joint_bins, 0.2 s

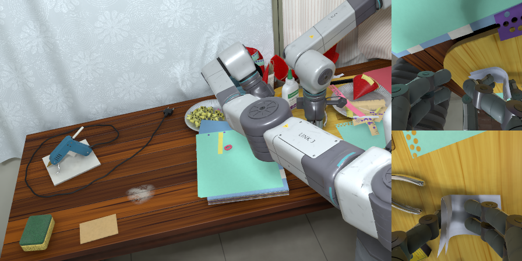R joints 108 55 -114 119 -106 77 128, 445 -230 54, 8 -15 -98, -47 86 -17, 17, tips 0 -18 146, 12 17 147, -12 17 146. L joints 88 -20 -87 22 -80 108 -37, 500 -151 99, -59 5 -81, 10 -99 -13, 13, tips 0 16 146, 12 -15 146, -12 -15 146. Torso joints 177. Camera 24 723 917, 53 -58 -62, -80 -58 -14

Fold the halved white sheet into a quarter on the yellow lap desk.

128 126 128 127 129 129 129 60 128 125 128 128 131 128 128 132 128 128 128 128 128 128 128 128 28 128 128 128 128 128 128 128 128 128 128
